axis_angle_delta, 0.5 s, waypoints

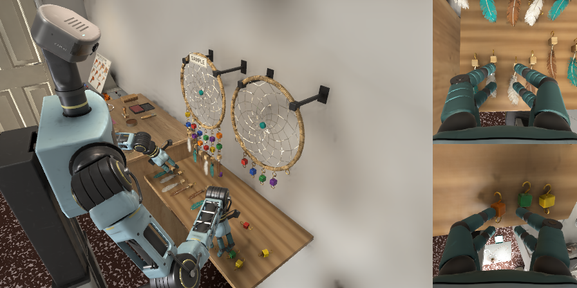R 375 -168 34, -4 -15 -99, 15 -98 14, 31, tips 19 -22 130, 19 25 131, -19 25 131, -19 -25 131. L 347 286 99, 53 10 -84, 15 -99 -2, 29, tips 19 23 131, 19 -23 131, -19 -22 131, -19 22 131. Base. Camera 100 -715 874, 37 76 -54, 90 -44 -1

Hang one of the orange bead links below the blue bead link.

right position: -0.2 1.6 -1.5; rotation: 0.98 0.21 0.00 8.3; gripper: 3.6; thumb: -0.1 -0.4 0.1; index: 0.0 0.0 0.0; middle: 0.0 0.0 0.0; ring: 0.0 0.0 0.0
left position: 0.2 -0.1 0.0; rotation: 0.79 0.61 0.03 0.1; gripper: 2.9; thumb: 0.0 0.0 0.1; index: 0.0 0.0 0.0; middle: 0.0 0.0 0.0; ring: 0.0 0.0 0.0
base: 0.0 0.0 0.0
